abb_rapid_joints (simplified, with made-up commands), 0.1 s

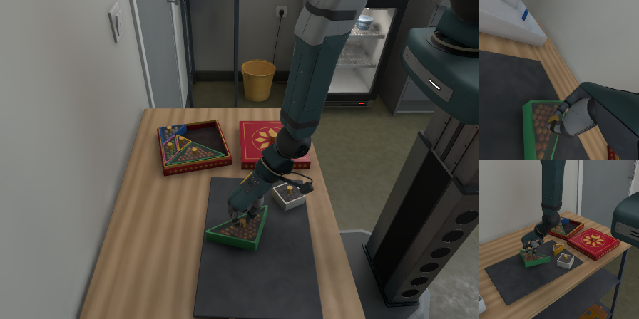R joints -19 69 106 -33 -4, 547 183 898, 4 -3 -100, 92 38 3, 3, tips 15 34 124, 16 59 126, 7 44 64. Torso joints 880. Base. Camera 604 692 1564, -6 -74 -67, -100 7 2
MoveAbsJ [-19.2,68.7,105.8,-33.1,-4.3], v10, fine, tool0;
g_MoveTo 2.9;
Set_thumb [15.0,33.8,124.3];
Set_index [15.6,59.1,125.9];
Set_middle [6.9,44.3,63.9];
Set_torso [880.4];
Set_base [0.0,0.0,0.0];

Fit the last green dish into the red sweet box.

MoveAbsJ [-19.6,68.9,105.7,-33.1,5.6], v50, fine, tool0;
g_MoveTo 0.3;
Set_thumb [16.1,41.1,122.4];
Set_index [16.5,52.2,123.8];
Set_middle [6.9,44.7,63.5];
Set_base [-0.1,0.0,0.0];
